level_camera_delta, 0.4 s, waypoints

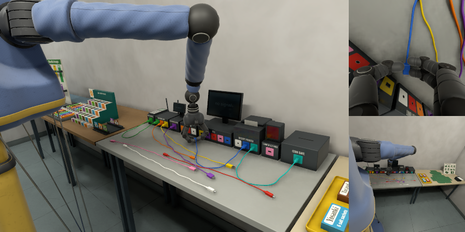R 65 551 1219, 0 100 8, -100 1 -5, 7, tips 0 -17 158, 15 10 159, -15 16 159. Base. Camera 570, -3 31 95, 100 9 0

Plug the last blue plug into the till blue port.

R523458444500530500493t500520488i500486491m500483491 B500500501
